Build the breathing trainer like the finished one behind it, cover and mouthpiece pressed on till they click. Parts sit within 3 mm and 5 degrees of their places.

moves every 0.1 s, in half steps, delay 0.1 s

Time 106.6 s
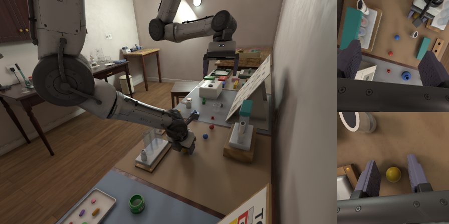C529 R511615380523591535584500445038e447519331 L545546399485588456405500533094e492505475

hold
hold
R500496500
R500476500e486496488
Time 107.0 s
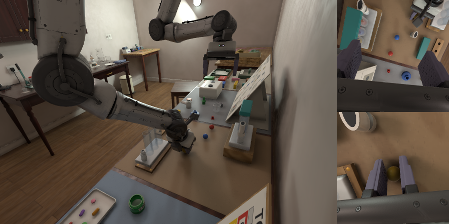C529 R510614380522591535584500445023e447519331 L545546399485588456405500533094e492505475

R499450502500496500496e474490481
R499424502500490500500e466486472
R493406505501484498500e463482466
R471406513501478498500e457478467
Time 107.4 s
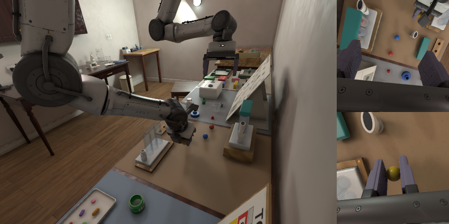C529 R509597380520591537588500453023e440517326 L545545399485588456405500533094e492505475

R445418522500476500500e453474472
R421438533500476500500e450472482
R411454538500478500500e448470490
R411464538500480500500e451472496
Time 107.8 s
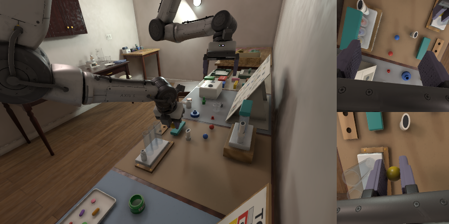C529 R493584387514591540595500468023e430511321 L545546399485588456406500533094e492505475

R422474534500482500500e462476499
R448498522500486500500
R471518513
R491518505
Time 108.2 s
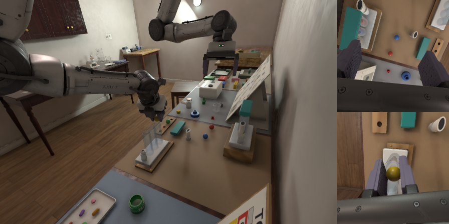C529 R483585391510591541597500476023e425507322 L545546399485588456405500533094e492505475

hold
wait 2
R501500498500500500523 L500500500500500500460
L500500500500500500460
L500500500500500500460
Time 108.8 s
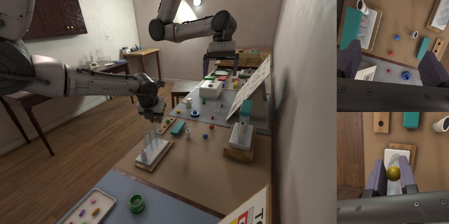C529 R483585391511591541597500476023e425507322 L545546399485588456405500533094e492505475

hold
hold
L500500500500500500462
hold
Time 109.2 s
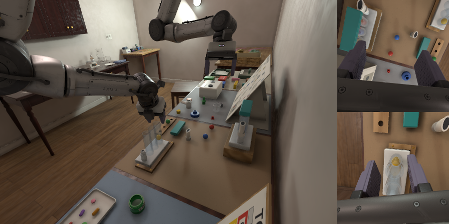C529 R483585391511591541597500476046e425507322 L545546399485588456405500533071e492505475

hold
hold
hold
R497492495 L498514499
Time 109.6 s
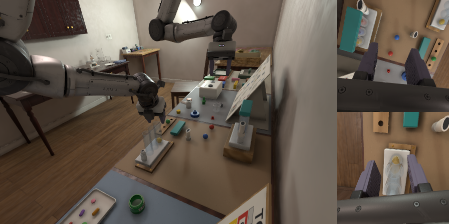C529 R483585391511591541597500476046e425507322 L545546399485588456405500533046e492505475

R494476482 L493538496501498498500
R486468457500504500500 L484564494503496500500
R476470428500508500500 L480588493503496500500
R471474410500510500500e474454419 L479604491503494500500
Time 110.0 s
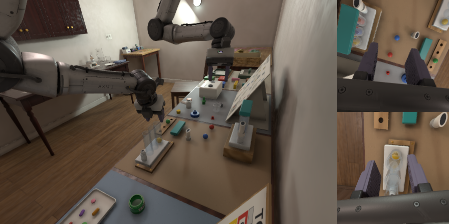C529 R481580385511591541596500474046e420502314 L543556398486589457405500531046e490505473

R471476403500510500500 L478608489504494498500
R473478402500510500500 L476608491504494498500
R471478403500510500500 L477608494504494498500e505512473
R471476403500508500500 L477608494504494498500e512516473
